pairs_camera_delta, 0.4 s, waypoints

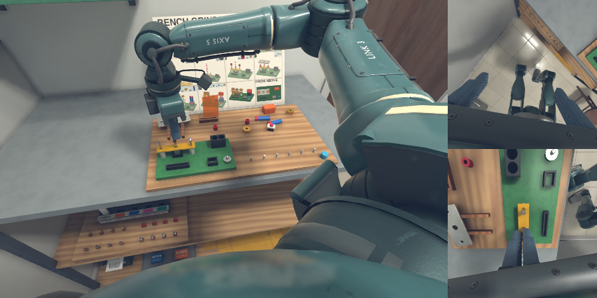R -121 -40 511, -1 69 72, 39 66 -64, 5. L -360 22 121, 0 70 72, 76 -46 45, 110. Base. Head -40 46. Camera 442, 0 -70 -72

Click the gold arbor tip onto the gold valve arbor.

R: position x=+0 y=+11 z=+12 rotation rx=-0.1 ry=+0.2 rz=-0.1 grip=-5 | L: position x=+0 y=+0 z=+0 | base forward=+0 left=+0 turn_left=+0.0
